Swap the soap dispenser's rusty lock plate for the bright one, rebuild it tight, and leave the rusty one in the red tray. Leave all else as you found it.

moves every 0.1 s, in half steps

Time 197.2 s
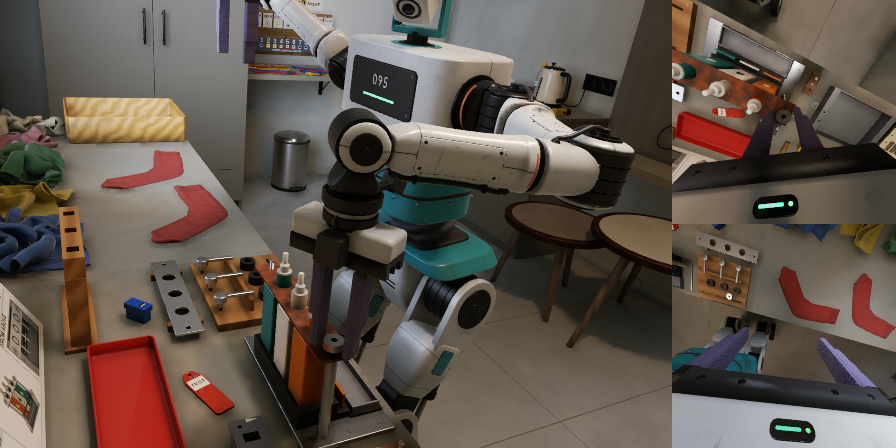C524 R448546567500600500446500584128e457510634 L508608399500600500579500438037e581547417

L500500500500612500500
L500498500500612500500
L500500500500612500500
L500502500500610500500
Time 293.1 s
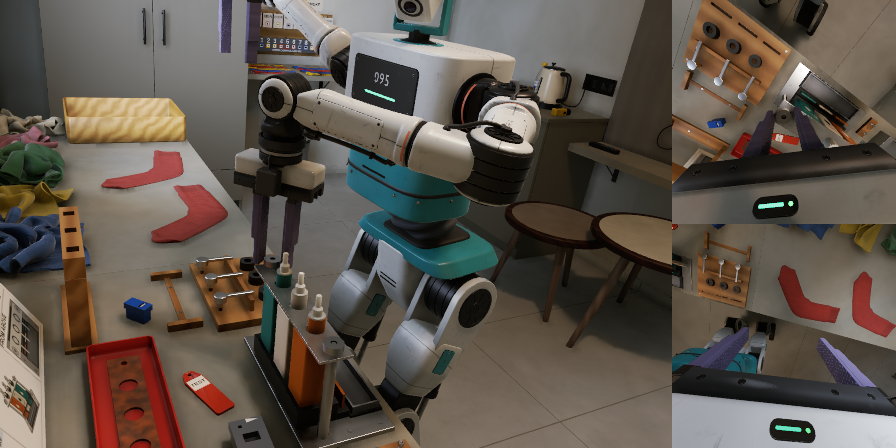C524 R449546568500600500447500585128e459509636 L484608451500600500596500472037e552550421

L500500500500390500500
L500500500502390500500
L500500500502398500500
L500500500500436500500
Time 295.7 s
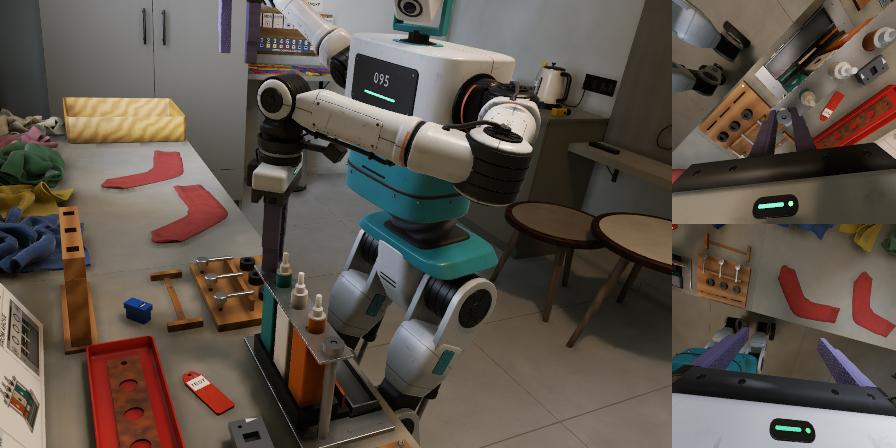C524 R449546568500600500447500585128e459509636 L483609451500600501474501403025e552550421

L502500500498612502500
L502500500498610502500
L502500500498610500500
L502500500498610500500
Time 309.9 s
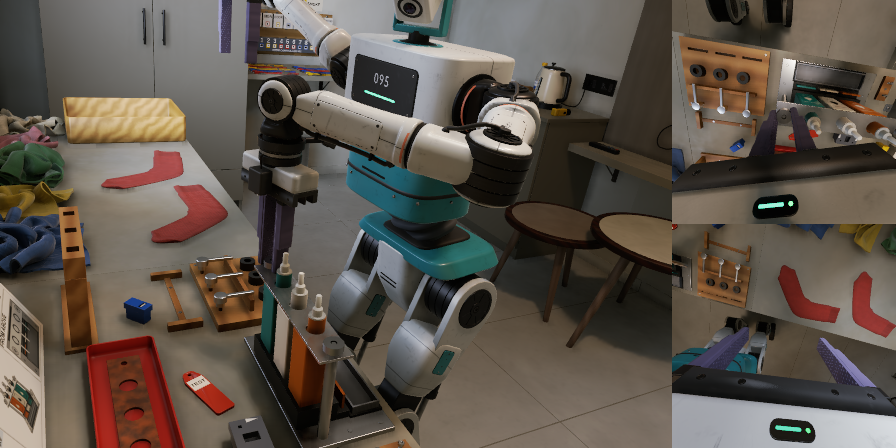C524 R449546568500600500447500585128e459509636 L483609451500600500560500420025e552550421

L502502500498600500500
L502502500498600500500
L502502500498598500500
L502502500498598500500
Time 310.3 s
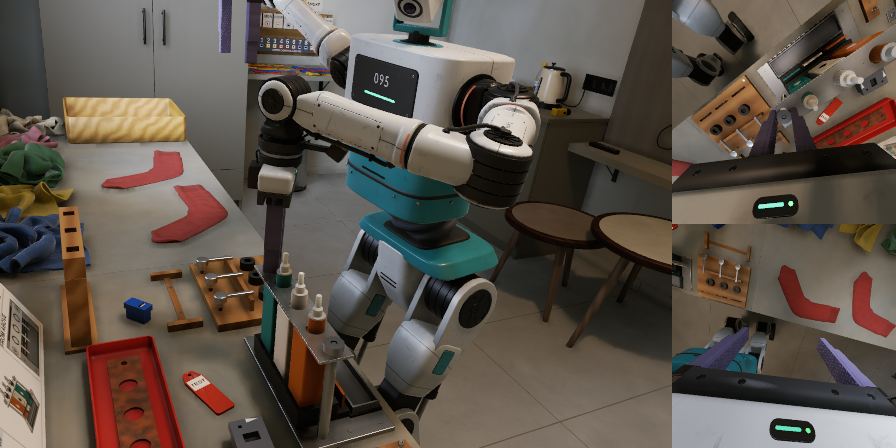C524 R449546568500600500447500585128e459509636 L483609451500600500488500401025e552551421

L502502500498600500500e500496500
L502502500498600500500
L502502500498600500500
L502502500498600500500
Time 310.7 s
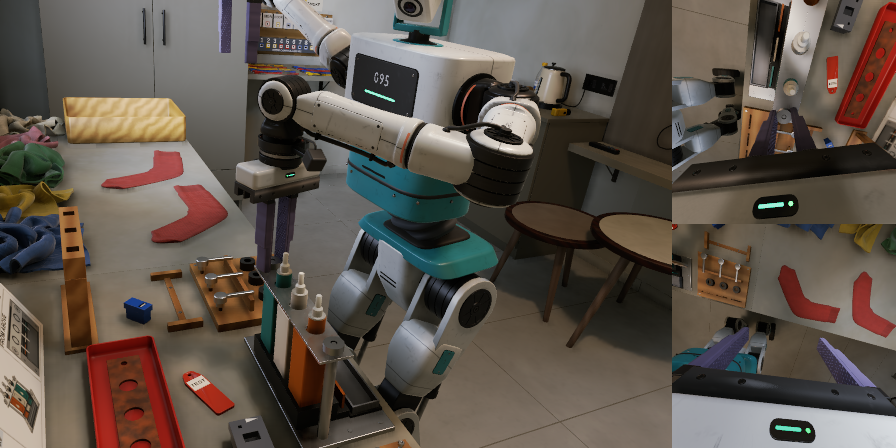C524 R449546568500600500447500585128e459509636 L483609451500600501423500436025e552550421

L502502500498600500500
L500500500500496500500
hold
hold
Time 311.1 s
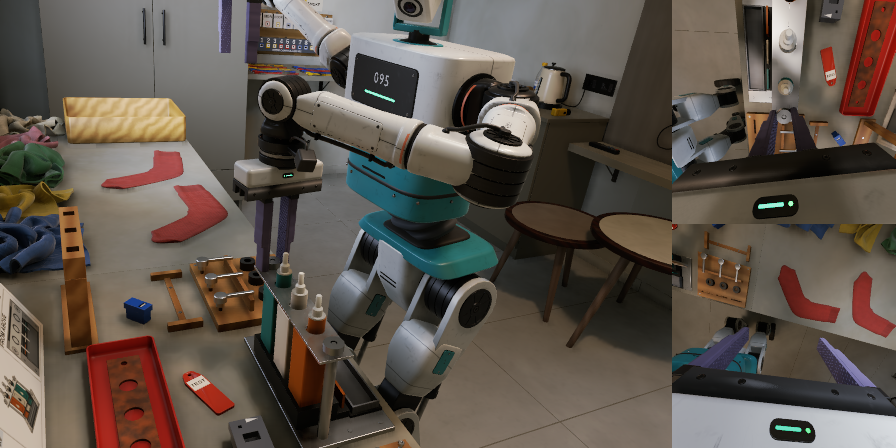C524 R449546568500600500447500585128e459509636 L483609451500600500419500442025e552551421

hold
hold
L500500500500508500500
L500500498500516500500
L500500500498522500500
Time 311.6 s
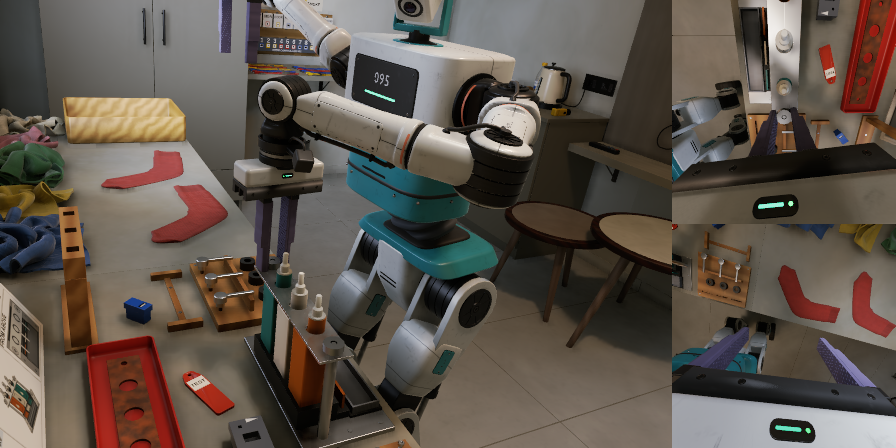C524 R449546568500600500447500585128e459509636 L483609451500600501415500447025e552551421

L500500500498524500500
L500500500500524500500
L500500500500522500500
L500500500500516500500
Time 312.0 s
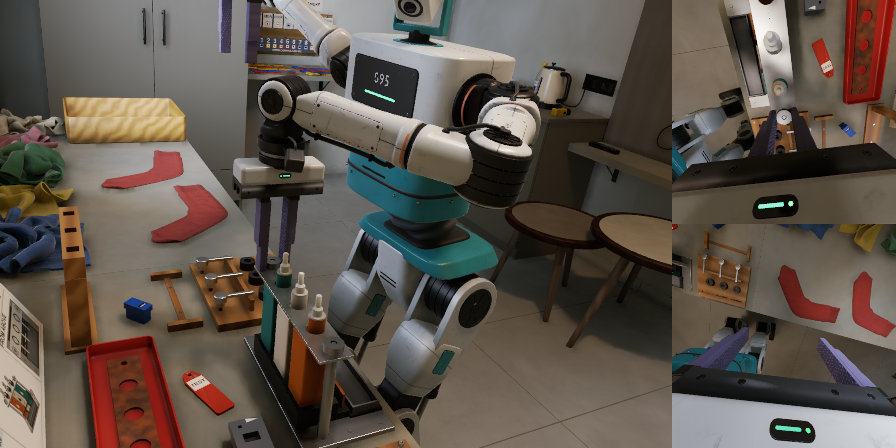C524 R449546568500600500447500585128e459509636 L484609451500600500409500459026e552551421

hold
hold
L500500500500504500518
hold
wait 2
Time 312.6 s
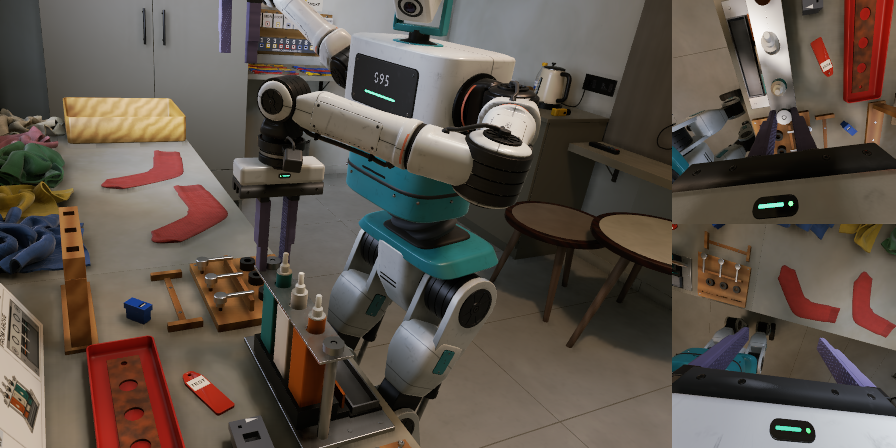C524 R449546568500600500447500585128e459509636 L483609451500600500408500461034e552551421

hold
hold
L500496500500502500500
L500478502500510500500
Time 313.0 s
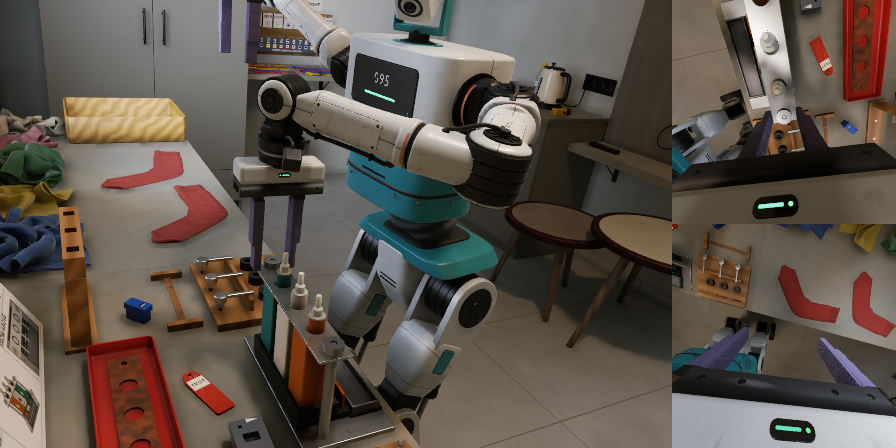C524 R449546568500600500447500585128e459509636 L484608451500600500407500463044e552551421

L499462508500526500500
L493466533500556500500
L489484563498584500500
L487518579498598500500
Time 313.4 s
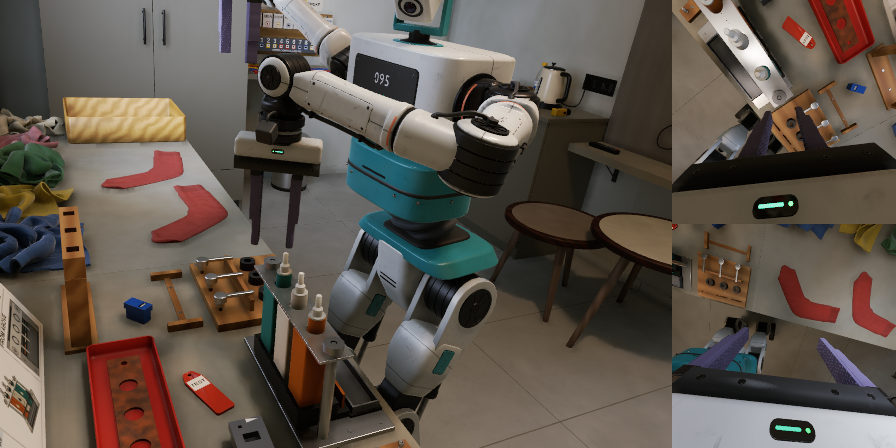C524 R449546568500600500447500585128e459509636 L482603461500600500401500512044e547548423

L487552581500600500500
L490576573500598500500
L489588565500596500500e465534521
L490592557500586500500
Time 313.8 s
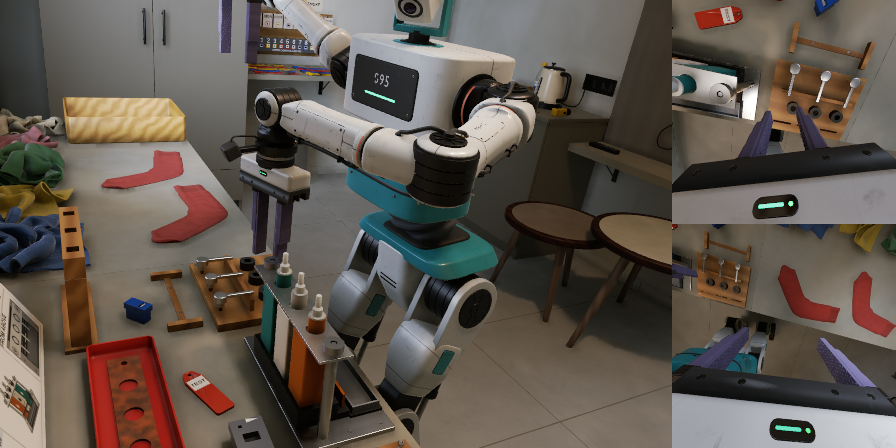C524 R449546568500600500447500585128e459509636 L480620477500600500435501576044e538555428

L492588545500570500500
L496572528502542500500
L499550510502516502500
L500526502
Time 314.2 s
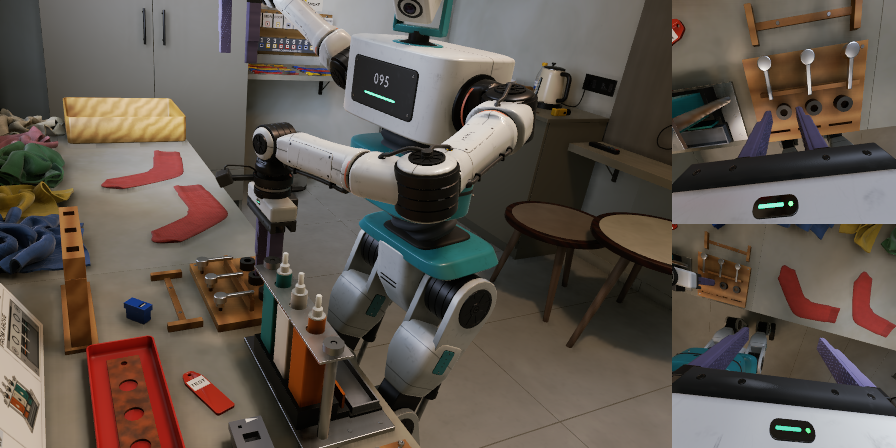C524 R449546568500600500447500585128e459509636 L479635482500600500458500591044e535562432

L500508500500500500500
hold
hold
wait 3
L500498498
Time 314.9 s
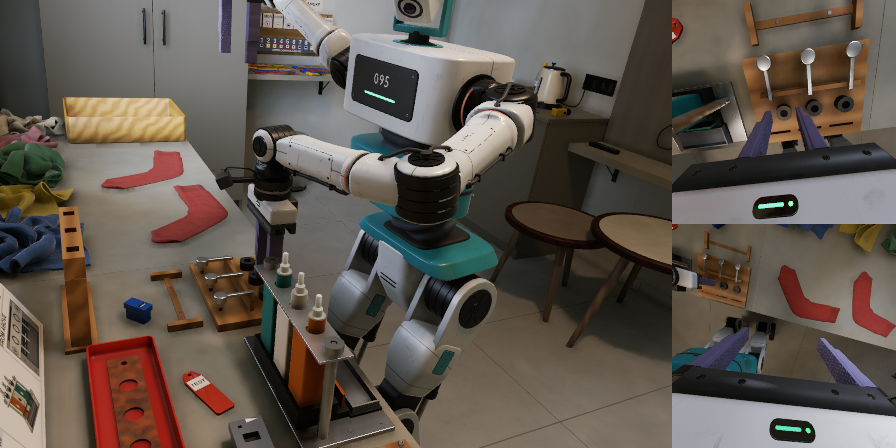C524 R449546568500600500447500585128e459509636 L479635482500600500458500591044e535562432

hold
hold
hold
L502516502
L504530503
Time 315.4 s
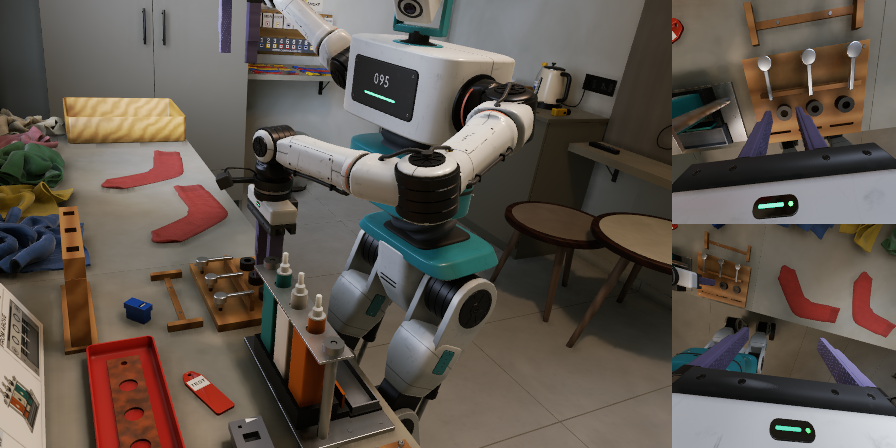C524 R449546568500600500447500585128e459509636 L479636482500600500458500591044e535563432

L504534503
L502528502
L500518500
hold
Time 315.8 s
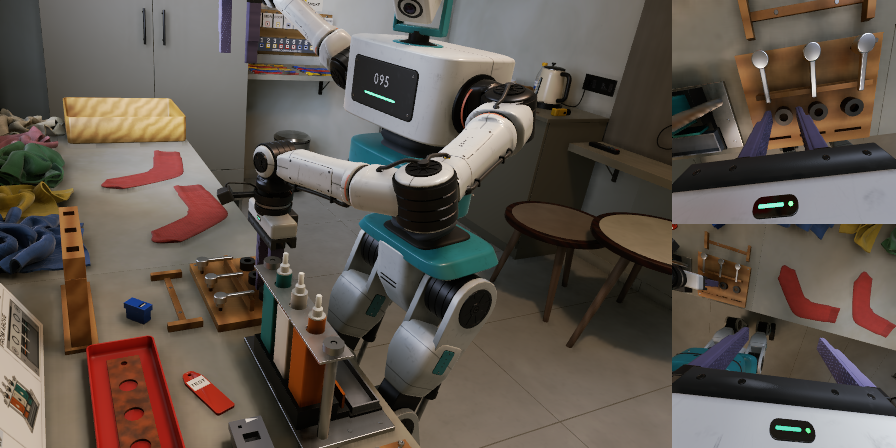C524 R449546568500600500447500585128e459509636 L480642482500600500458500591044e535566432

L500500500
hold
L500500500500500500460
L500500500500500500460
L500500500500500500460
hold
